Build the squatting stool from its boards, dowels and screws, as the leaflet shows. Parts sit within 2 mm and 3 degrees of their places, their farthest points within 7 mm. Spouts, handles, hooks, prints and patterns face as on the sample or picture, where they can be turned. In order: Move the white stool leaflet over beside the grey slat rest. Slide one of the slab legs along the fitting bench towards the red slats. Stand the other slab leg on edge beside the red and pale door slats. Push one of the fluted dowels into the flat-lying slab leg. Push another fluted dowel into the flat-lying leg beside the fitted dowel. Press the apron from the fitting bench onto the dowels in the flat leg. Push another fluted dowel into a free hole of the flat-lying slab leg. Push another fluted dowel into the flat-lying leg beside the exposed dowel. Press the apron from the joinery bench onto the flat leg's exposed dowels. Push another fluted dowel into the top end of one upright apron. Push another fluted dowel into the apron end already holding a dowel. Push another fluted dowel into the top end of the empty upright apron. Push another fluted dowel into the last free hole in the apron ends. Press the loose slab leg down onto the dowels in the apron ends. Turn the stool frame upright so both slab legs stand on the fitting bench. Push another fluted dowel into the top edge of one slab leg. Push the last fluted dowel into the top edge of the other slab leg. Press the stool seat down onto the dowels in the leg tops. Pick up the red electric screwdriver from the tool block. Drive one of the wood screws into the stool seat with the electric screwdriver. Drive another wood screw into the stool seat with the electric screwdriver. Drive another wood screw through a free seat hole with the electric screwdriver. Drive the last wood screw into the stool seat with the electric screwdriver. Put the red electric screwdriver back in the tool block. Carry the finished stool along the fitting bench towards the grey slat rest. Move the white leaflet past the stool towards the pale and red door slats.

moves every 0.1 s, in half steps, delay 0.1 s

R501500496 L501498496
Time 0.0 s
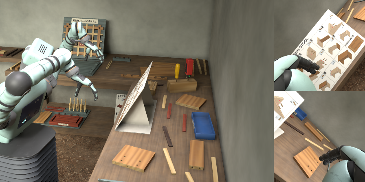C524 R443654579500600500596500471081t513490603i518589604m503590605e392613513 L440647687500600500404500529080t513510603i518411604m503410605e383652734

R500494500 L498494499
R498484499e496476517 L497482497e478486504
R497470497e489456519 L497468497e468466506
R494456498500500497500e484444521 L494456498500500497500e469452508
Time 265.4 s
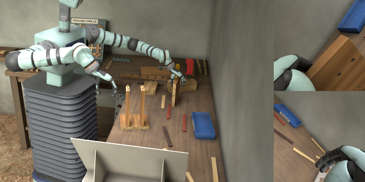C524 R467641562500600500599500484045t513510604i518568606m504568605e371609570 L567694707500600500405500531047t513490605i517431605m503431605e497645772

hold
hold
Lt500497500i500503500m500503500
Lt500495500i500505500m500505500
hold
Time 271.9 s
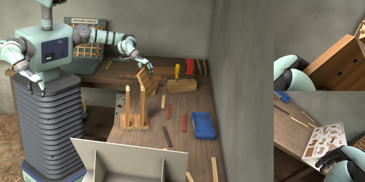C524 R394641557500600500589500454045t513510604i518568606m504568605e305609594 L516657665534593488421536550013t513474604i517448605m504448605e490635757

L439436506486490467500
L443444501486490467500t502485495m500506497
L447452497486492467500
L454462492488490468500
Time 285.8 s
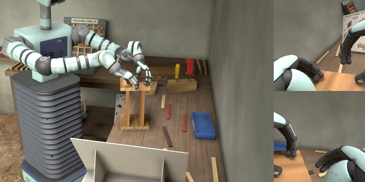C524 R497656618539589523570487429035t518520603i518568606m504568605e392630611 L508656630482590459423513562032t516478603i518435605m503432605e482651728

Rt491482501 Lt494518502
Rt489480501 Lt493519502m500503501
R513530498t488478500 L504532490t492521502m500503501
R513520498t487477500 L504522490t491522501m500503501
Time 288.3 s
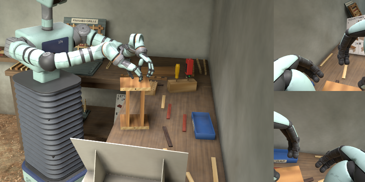C524 R503646620538590523571487431044t512511604i518568606m504568605e395623612 L512646632483590460421512560040t512487604i518435605m504434606e484644727

B511507551
B513509561
B515509567
B515510571
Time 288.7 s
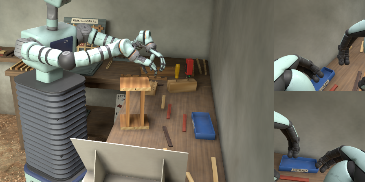C524 R523647644534590529582487444044t512511604i518568606m504568605e416623617 L531646657490590458412512546040t512487604i518435605m504434606e487644744

B515510572
B515510571
B515510567
B513509560
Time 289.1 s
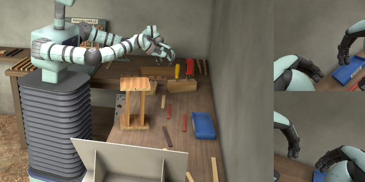C524 R543646681527590535592487463044t512511604i518568606m504568605e445623630 L548646695500590456404512526040t512487604i518435605m504434606e486644770

B511507551
B509505539
B506503526
B502502513
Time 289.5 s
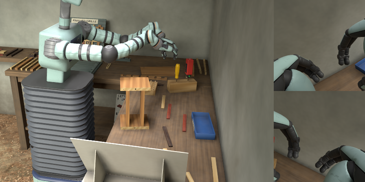C524 R552647706521590538596487477044t512511604i518568606m504568605e464623643 L555646722506590457401512512040t512487604i518435605m504434606e482645788

hold
hold
hold
hold
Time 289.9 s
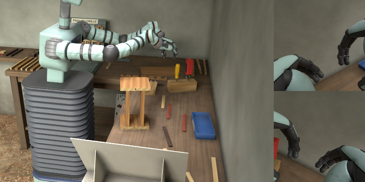C524 R552646708521590539597487478044t512511604i518568606m504568605e466623646 L554646724507590457401512511040t512487604i518435605m504434606e481644791

hold
hold
hold
hold
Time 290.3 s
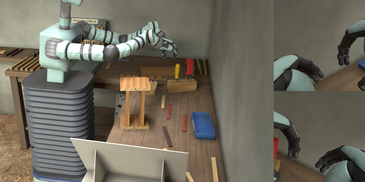C524 R553647709521590539597487478044t512511604i518568606m504568605e466623646 L555646724506590457401512511040t512487604i518435605m504434606e481644791

R492496485 L492504506503504500500t501497500i500503500m500504499
R488498468503498500500 L487518515504508498500t501492500i500509500m500510499
R482498442504498501500 L479534527508514497500t500499500i500501500m500501500
R476498418507498501500 L471550539514522496500t500494500i500503500m500501500
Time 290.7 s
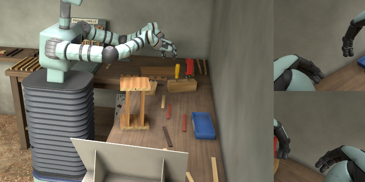C524 R551647704520589540597487479044t512511604i518568606m504568605e465623642 L553650726505591459402513515030t513483604i518440605m504440605e480646793

R472496404507496501500 L466562548517526496500t500498500i500503500m500503500
R467496397507496501500 L462568552520528496500t500496500
R467498395507496501500 L461570554520530496500t500496500i500504500m500505500
R466500393509494502500 L461570554518530497500t500496500i500503500m500504500
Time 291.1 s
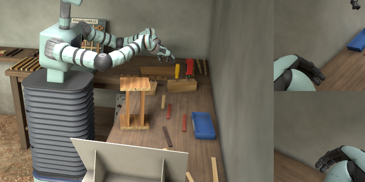C524 R545646683519587545597489480044t512511604i518568606m504568605e458627623 L546665738502596471408513536024t513480604i517443605m504443605e473653803

R464498395511494502500 L463570555518530497500m500501500
R464498395511494502500e444504433 L463570555520530496500t501492498i500506499m500503499
R463498396511494502500 L461570554520530496500t500499500i500501500m500501500
R462498398514494502500 L463570555518530497500t500494499i500503499m500502500
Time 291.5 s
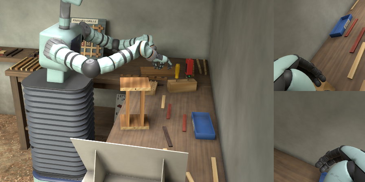C524 R538647659516583553598491484044t512511604i518568606m504568605e446629606 L537681750500599485419509558015t513474604i517447605m504446605e464659813

R460498399514492502500 L464564551517528496500t499502501i500498501m500499501
R459500398516492503500 L469556545515524495500
R456500398517492502500 L477540533511516496500
R456500401517490502500 L486524519508510499500t500502500e489512501
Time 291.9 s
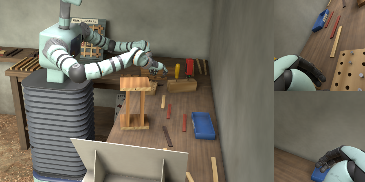C524 R529647637512576564599494488044t512511604i518568606m504568605e432631595 L530695761502600496432504574016t513474604i518446606m504446605e455663820

R456502401519490503500 L492510509
R455506402519490503500
R453524411520490504500
R454546425521490503500
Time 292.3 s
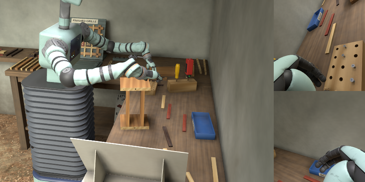C524 R519648615506567574600497495044t512511604i518568606m504568605e423634590 L529698763501600499435502576018t513476604i518446606m504445605e454664821

R462570456521490503500
R469590487519490503500e503570521
R478594510514492502500e509582529
R487586524511494502500
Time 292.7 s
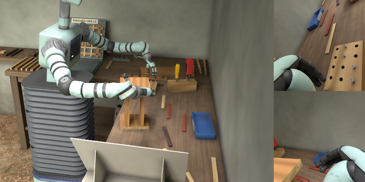C524 R512665607499554584600499502044t512511604i518568606m504568605e419646591 L529698763501600499435501576018t513476604i518446606m504445605e454664821

R492560522507496501500
R493534515504498501500
R495514509502498501500
hold
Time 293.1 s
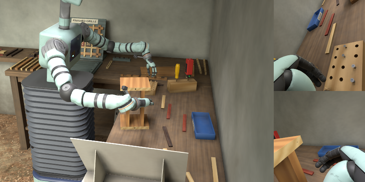C524 R510677611496549587600500505044t512511604i518568606m504568605e419656595 L529698763501600499435501576018t513476604i518446606m504445605e454664821

hold
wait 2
R500496503 L500498503
hold
R500496503 L502498501
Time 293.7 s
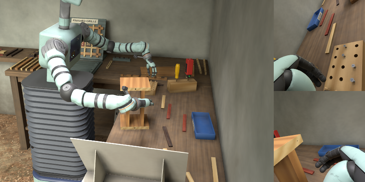C524 R510677611496550587600500505044t512511604i518568606m504568605e420656596 L529698763501600499435501576018t513476604i518446606m504445605e454664821

hold
L497496500
hold
R498500506
R497504516
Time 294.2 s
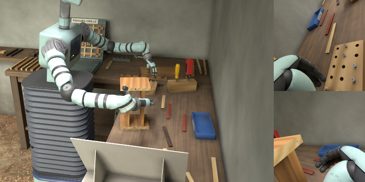C524 R511677611496550587600500505044t512511604i518568606m504568605e420656596 L530698763501600499435501576018t513476604i518446606m504445605e454664821

R495510527
R494518540
R494520543
R495516533
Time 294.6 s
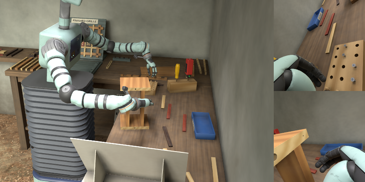C524 R510680617496550587600500505044t512511604i518568606m504568605e418659596 L530698763501600499435501576018t513476604i518446606m504445605e454664821

R497508521
R498502511
R497498503
hold
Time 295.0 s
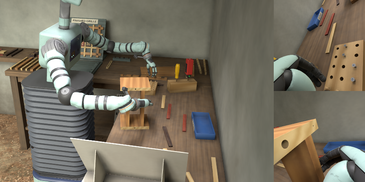C524 R510683622496550587600500505044t512511604i518568606m504568605e417661597 L530698763501600499435501576018t513476604i518446606m504445605e454664821

Rt500505500i500495500m500495500
hold
Ri500495500m500495500
Rt500504500i500494500m500495500
Rt500504500i500494500m500495500
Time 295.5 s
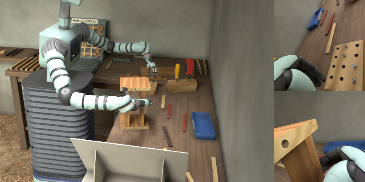C524 R510683622496550587600500505036t513515604i518563606m504563605e417661597 L530698763501600499435501576018t513476604i518446606m504445605e454664821

Rt500504500i500494500m500495500
Rt500504500i500494500m500495500
Rt500504500i500494500m500495500
Rt500504500i500494500m500495500
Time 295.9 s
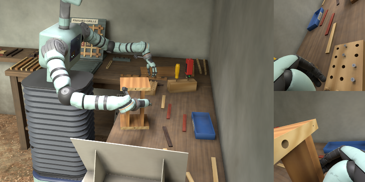C524 R510683622496550587600500505025t513519605i518556606m504557605e417661597 L530698763501600499435501576018t513476604i518446606m504445605e454664821

Rt500505500i500493500m500495500
Rt500505500i500499499m500497500
Rt500505500m500500499
Rt500502499i500494498m500498499
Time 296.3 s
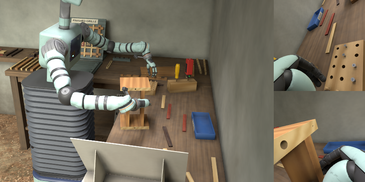C524 R510683622496550587600500505016t513524605i518552606m504552606e417661597 L530698763501600499435501576018t513476604i518446606m504445605e454664821

Rt501510497i499488497m500495498
Rt502517494i499483495m500492497
Rt502521492i499483494m500492497
hold
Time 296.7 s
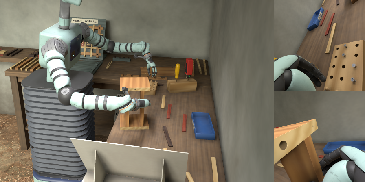C524 R510683622496550587600500505013t513525604i518550606m504551605e417661597 L530698763501600499435501576018t513476604i518446606m504445605e454664821

Rt502522492
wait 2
R498490509493500499500
R497484516489500498500
R496472531482500500500
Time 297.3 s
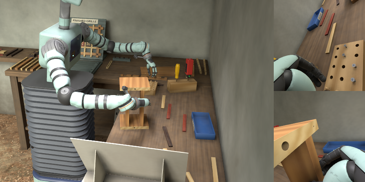C524 R510683623496553585600500505013t512525604i520550606m504551605e416661597 L530698763501600499435501576018t513476604i518446606m504445605e454664821

R494462543473500498500
R494460553469500496500
R494460556467500498500
R495464557467500498500t507521492m500491496
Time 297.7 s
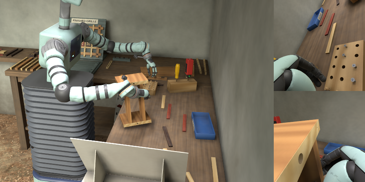C524 R509677632497569572600500505012t509525604i520549606m504552606e414655593 L530698763501600499435501576018t513476604i518446606m504445605e454664821

R495468557467500498500 L499498502
R494472559466500500500
R494478561466500500500
R496482563467500498500
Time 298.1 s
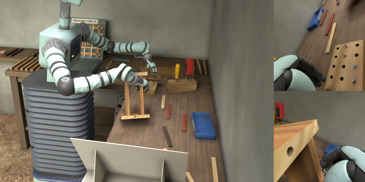C524 R509672644498586551600500505013t512525604i520549606m503551605e418646590 L530698763501600499435501576018t513476604i518446606m504445605e454664821

R496484563467498498500m501494497
R496490563466498500500
R494496561466500500500
R494500561467500498500
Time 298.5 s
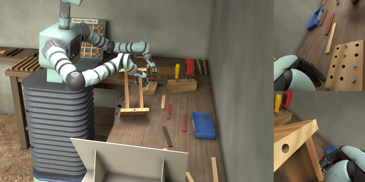C524 R508671658498596527600500505013t513524604i520549606m504550605e429641594 L530698763501600499435501576018t513476604i518446606m504445605e454664821

R496506563467500498500
R496510560467500498500
R497514558466500500500
R497520556466500500500
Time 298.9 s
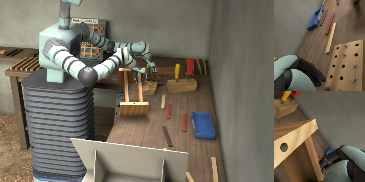C524 R507674671500600501600500505013t514524604i520549606m504550605e442639604 L530698764501600499435501576018t513476604i518446606m504445605e454664821

R495524554467500498500t504523491i497484493m500495498
R494524553467500498500
R494524553467500498500
R492524549469500499500t499523492m500498500
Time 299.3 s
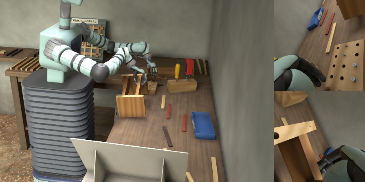C524 R507680682502597475600500504012t518524604i520550606m504548604e454639620 L530698763501600499435501576018t513476604i518446606m504445605e454664821

R494524543472500499500
R495520533477498499500t496523491
R495518524483498501500
R494514519486500501500
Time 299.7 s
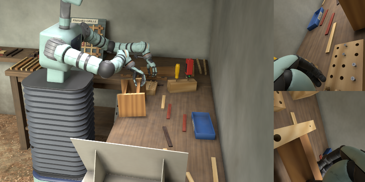C524 R507687690503590456600499505012t516525604i520550606m504550605e461641635 L530698764501600499435501576018t513476604i518446606m504445605e454664821

R498510511490502499500m500495498
R504504495494508500500
R511500481499516502500
R519500472500522500500
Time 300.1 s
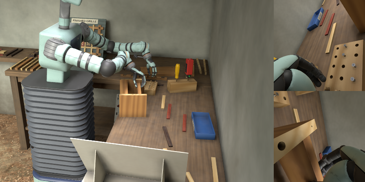C524 R507689691500586449600500500013t513524604i520549606m504550606e462641642 L529698764501600499435502576018t513476604i518446606m504445605e454664821

R520500467500522500500
R519500466500522500500
R517500465501522498500
R517498465500522500500
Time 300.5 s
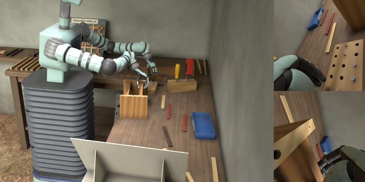C524 R512689686492586450599500484013t513524604i520548605m504550605e463641643 L530698764501600499435502576018t513476604i518446606m504445605e454664821

R517498465500522500500
R519498466500522500500t504523492i497486494m500494497
R519498466500524500500
R519498466500524500500
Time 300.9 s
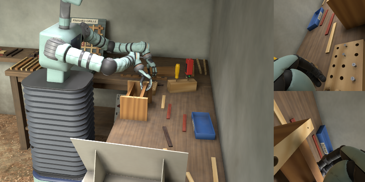C524 R516689680484586452595500468013t512523604i519548605m504550605e463640643 L530698764501600499435502576018t513476604i518446606m504445605e454664821

R517498465501522498500
R516496466501522498500
R516496466500522500500
R512498474500518500500
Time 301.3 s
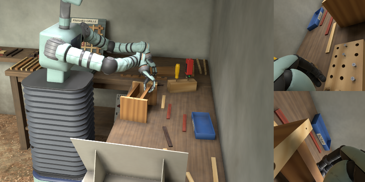C524 R520689674476586456588500452013t512523604i518547605m504550605e464639645 L530698764501600499435501576018t513476604i518446606m504445605e454664821

R509496481500512500500
R503496487500506500500
Rt506524491i498488495m500495498
hold
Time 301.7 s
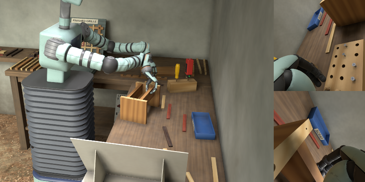C524 R522689671473586457584500446013t511523604i518547605m504550605e464639647 L530698764501600499435501576018t513476604i518446606m504445605e454664821

hold
R496494499
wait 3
R496494499500500500500
hold
Rt507524491
hold
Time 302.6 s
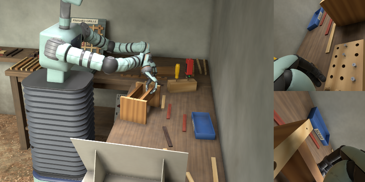C524 R522689670473586457584500446013t512524604i517548605m504551605e464639646 L530698764501600499435501576018t513476604i518446606m504445605e454664821

R496496499t506522493i500489496
R497498497t502510497i500495498m500497499 L497502497
R498500499500502500500t500499500i499500500m500501500 L497512497
Rt500499500i500501500 L497528497500502500500
Rt500499500i500502500m500502500 L497540497
R499492502t501499500i500502500m500502500 L497536497
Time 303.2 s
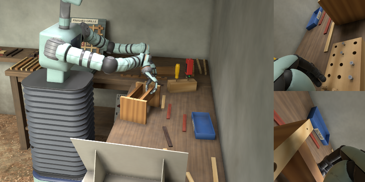C524 R522689671473586457584500445017t511521605i516549606m504552605e464639647 L529702763501600499435501576018t513476604i518446606m504445605e453666820

R502480507t501497500i500504500m500504500 L497524497498500499500t500499500i500503500m500502500
R507458514501500498500t501492500i500512500m500509500 L497510497t500496500i500506500m500505500
R508436518t501486499i501516500m500514500 L498500499i500507500m500505500
R494432492505494497500t501490500 Lt500496500i500507499m500506499
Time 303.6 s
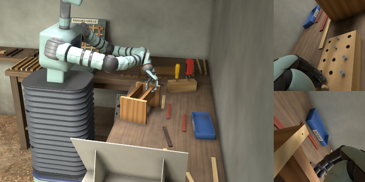C524 R524685672473586458584500445025t512518605i517554606m504556605e465637649 L529708763501600498435502576015t513475604i518448606m504447606e452669818

R470438452511486496500t501497500 Lt500496500i500507499m500506499
R455446424515484495500t500501500 Lt500496500i500506500m500505500
R450454414517484496500t500502500 Lt500498500i501500500m500504500
R449460416515484498500 Lt500501500i500499499m500504500
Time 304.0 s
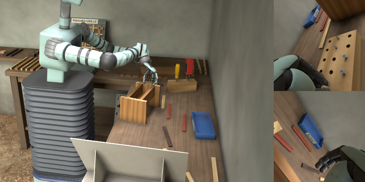C524 R519672665479590462588501453045t513510604i517567606m504568605e462630632 L530708763501600498435502576003t513471604i518455606m504454605e452669818

R448462417515484498500 Lt500496499i500503499m500500499
R447466414515482498500e424508399 Lt500494498i499505499
R447470411515482498500e414512407 Lt500495498i500504499
R447474411517482496500e405508414 Lt500497499m500501500
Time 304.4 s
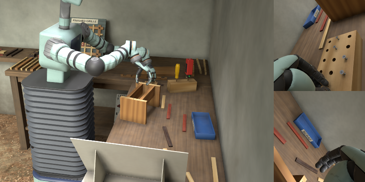C524 R509664647486595471594503466044t513511604i517567606m504568605e448629608 L530708763501600498435502576001t513469604i518456605m504455605e452669818

R446480410517482496500 Lm500503499
R446484410517484496500 L497496500i500501500
R447488411517484496500
R447492411517482496500
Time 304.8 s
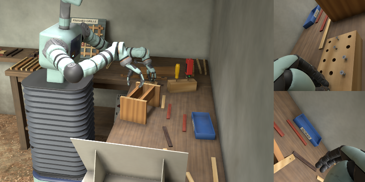C524 R498660627493598483598503479044t513511604i517567606m504568605e424629589 L529708763501600498435502576000t513469604i518458605m503454605e452669818

R447496411515480495500
R450496417515482495500e388456482
R455496427514484496500
R465498443510488498500
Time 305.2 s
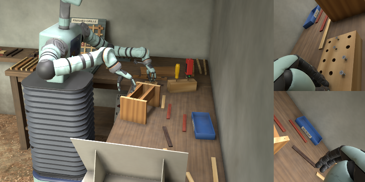C524 R487659608499600495600501494044t513511604i517567606m504568605e396621582 L529708763501600498435502576000t513469604i518459605m503454605e452669818

R478500465507494498500
R489498482504496498500
hold
hold
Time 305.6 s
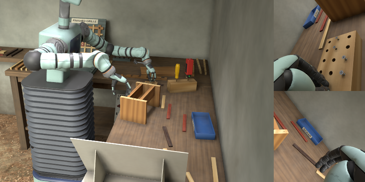C524 R482659599501600500600499500044t513511604i517567606m504568605e386612583 L529708763501600498435502576000t513469604i518459605m503454605e452669818

hold
hold
hold
R496498502
R494498500
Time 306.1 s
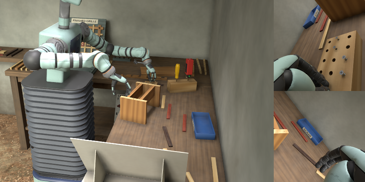C524 R482659599501600500600499500044t513511604i517567606m504568605e386611583 L529708763501600498435502576000t513469604i518459605m503454605e452669818

hold
hold
L499490502
L499482502
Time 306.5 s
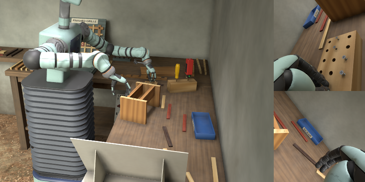C524 R482659599501600500600499500044t513511604i517567606m504568605e386611583 L529708763501600498435502576000t513469604i518459605m503454605e452669818

L499476502
L499470502
L499458502
L497446495502500501500
